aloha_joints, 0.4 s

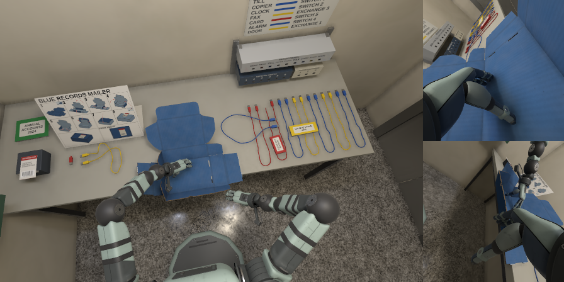R joints 134 43 -13 131 -24 1 -102, 354 -220 889, 5 8 -100, 52 85 9, 81, tips 13 -11 103, 17 89 104, 3 89 105, -10 90 102. L joints 105 8 28 78 -8 -13 -68, 557 15 862, 2 -3 -100, -40 92 -4, 81, tips 13 12 102, 18 -89 104, 4 -90 105, -10 -90 102. Torso joints 762. Base. Camera 234 -78 2084, 35 -6 -94, -19 -98 0
[1.826, 0.139, 0.484, 1.367, -0.139, -0.228, -1.181, 1.00, 0.013, 0.012, 0.102, 0.018, -0.089, 0.104, 0.004, -0.090, 0.105, -0.010, -0.090, 0.102, 2.343, 0.750, -0.232, 2.292, -0.427, 0.020, -1.772, 1.00, 0.013, -0.011, 0.103, 0.017, 0.089, 0.104, 0.003, 0.089, 0.105, -0.010, 0.090, 0.102, 0.762, 0.000, 0.000, 0.000]

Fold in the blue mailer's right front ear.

[1.798, 0.127, 0.478, 1.336, -0.130, -0.245, -1.180, 1.00, 0.013, 0.012, 0.102, 0.018, -0.089, 0.104, 0.003, -0.089, 0.106, -0.010, -0.089, 0.102, 2.266, 0.717, -0.107, 2.187, -0.387, 0.011, -1.673, 1.00, 0.013, -0.011, 0.103, 0.017, 0.089, 0.105, 0.004, 0.089, 0.106, -0.010, 0.090, 0.102, 0.761, 0.000, 0.000, 0.000]
